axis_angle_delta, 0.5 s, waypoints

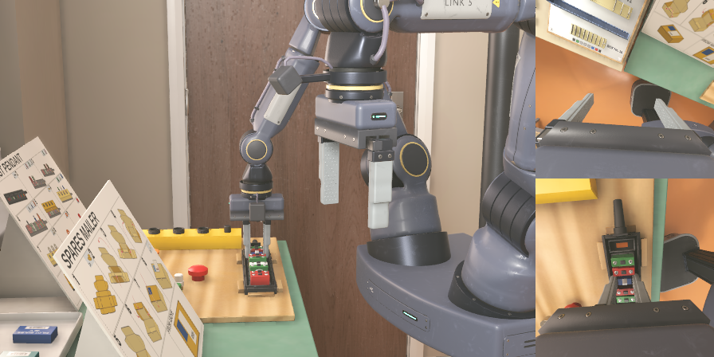R 309 -338 45, 0 0 -100, -95 30 0, 27. L 449 369 317, 0 0 -100, 0 -100 0, 110. Base. Camera 841 1131 523, -35 -92 -20, -93 36 0

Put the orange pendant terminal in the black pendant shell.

right position: 0.1 0.0 0.7; rotation: -0.97 0.22 0.04 0.3; gripper: 3.1
left position: 0.0 0.0 0.0; rotation: -0.23 0.97 -0.07 0.1
base: 0.0 0.0 0.0
